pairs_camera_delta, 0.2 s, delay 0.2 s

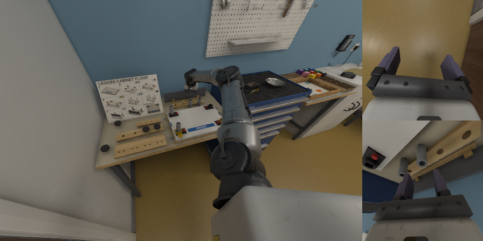R 76 -209 949, 4 51 86, -98 -13 12, 46. L 52 1101 440, 27 93 26, -96 29 -3, 94. Base. Head -85 44. Camera 1490, 0 -72 -69

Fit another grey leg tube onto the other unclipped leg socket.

R: position x=+4 y=+8 z=+21 rotation rx=-0.5 ry=+2.4 rz=+1.3 | L: position x=+0 y=+0 z=-1 | head pan=+0.1 tilt=+0.1
